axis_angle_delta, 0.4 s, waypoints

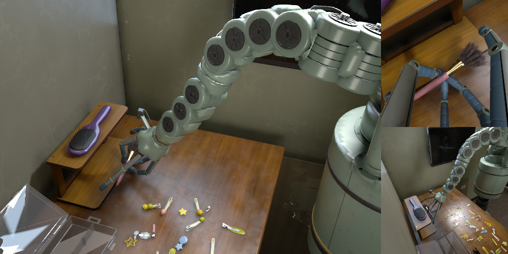R 525 433 791, 53 34 -77, -46 -65 -60, 9, tips 0 -13 191, 103 -33 189, 6 8 191, -6 8 190, -114 -37 185. Camera -414 706 1644, 71 -36 -60, -45 -89 1

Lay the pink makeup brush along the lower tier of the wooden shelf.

position: 2.1 4.1 -1.2; rotation: 0.28 -0.43 -0.86 8.0; gripper: 1.8; thumb: 0.0 3.0 -1.5; index: 0.0 0.0 0.0; middle: -1.0 -2.2 -1.1; ring: 1.0 -2.0 -1.0; little: -0.6 -0.2 -0.4
